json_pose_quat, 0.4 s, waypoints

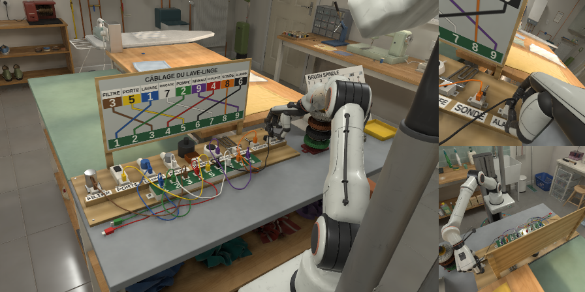R 702 -381 41, 7 22 -97, 99 -10 5, 1, tips 21 50 153, 26 81 157, 9 64 88, -15 62 79, -31 60 72. Base. Camera -200 540 727, 70 -50 -51, -55 -83 6
{"arm": {"position": [0.702, -0.381, 0.041], "rotation": [0.060, -0.736, -0.667, -0.101], "gripper": 0.001, "thumb": [0.021, 0.050, 0.153], "index": [0.026, 0.081, 0.157], "middle": [0.009, 0.064, 0.088], "ring": [-0.015, 0.062, 0.079], "little": [-0.031, 0.060, 0.072]}, "base": [0.000, 0.000, 0.000]}

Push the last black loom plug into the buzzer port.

{"arm": {"position": [0.701, -0.381, 0.036], "rotation": [0.064, -0.738, -0.663, -0.109], "gripper": 0.000, "thumb": [0.026, 0.074, 0.142], "index": [0.031, 0.057, 0.142], "middle": [0.010, 0.064, 0.088], "ring": [-0.014, 0.062, 0.078]}}
